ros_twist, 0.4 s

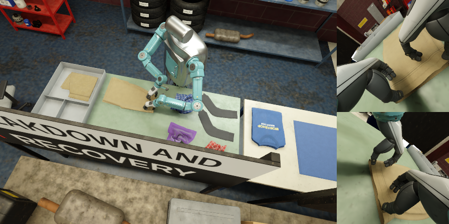R 399 128 34, 0 0 -100, 100 1 0, 42, tips 15 18 125, 21 75 126, 4 75 125. L 475 218 34, 0 0 -100, -81 59 0, 42, tips 15 -19 124, 21 -75 125, 4 -75 125. Base. Camera 825 987 1585, -27 -38 -89, -86 51 5

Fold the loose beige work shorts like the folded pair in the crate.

right_twist: {linear: {x: 0.012, y: -0.003, z: -0.040}, angular: {x: -0.02, y: -0.01, z: 0.02}}
right_gripper: {position: 0.043}
right_thumb: {thumb_x: 0.000, thumb_y: 0.000, thumb_z: 0.000}
right_index: {index_x: 0.000, index_y: 0.000, index_z: 0.000}
right_middle: {middle_x: 0.000, middle_y: 0.000, middle_z: 0.000}
left_twist: {linear: {x: 0.008, y: -0.006, z: -0.041}, angular: {x: 0.00, y: 0.00, z: 0.00}}
left_gripper: {position: 0.042}
left_thumb: {thumb_x: 0.000, thumb_y: 0.000, thumb_z: 0.000}
left_index: {index_x: 0.000, index_y: 0.000, index_z: 0.000}
left_middle: {middle_x: 0.000, middle_y: 0.000, middle_z: 0.000}
cmd_vel: {linear: {x: 0.000, y: 0.000}, angular: {z: 0.000}}
